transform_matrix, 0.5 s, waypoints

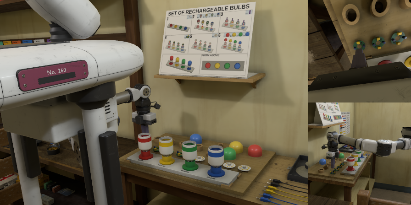R 772 244 875, 1 0 -100, -3 -100 0, 0. Base. Camera -325 -634 1378, 78 58 -23, 58 -81 -6
matrix: 1.000 -0.029 0.010 0.772 -0.029 -1.000 -0.003 0.244 0.010 0.003 -1.000 0.875; gripper: 0.000
base: 0.000 0.000 0.000

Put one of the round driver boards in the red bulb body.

matrix: 1.000 -0.026 -0.003 0.774 -0.026 -1.000 -0.002 0.245 -0.003 0.002 -1.000 0.861
